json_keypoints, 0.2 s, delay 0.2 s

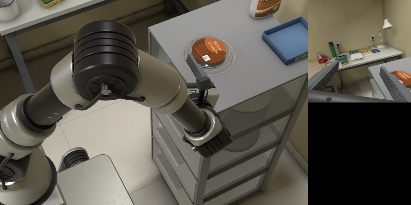R 454 99 402, 15 97 -17, 93 -20 -31, 112. Camera 87 -554 1269, 26 52 -81, 89 -46 -1
{"arm": {"points": [436.1, -17.7, 422.1, 392.8, 112.2, 421.9, 515.7, 86.1, 381.5]}}

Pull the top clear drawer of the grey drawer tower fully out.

{"arm": {"points": [432.7, 77.8, 444.9, 407.0, 201.1, 397.6, 518.5, 157.0, 378.2]}}
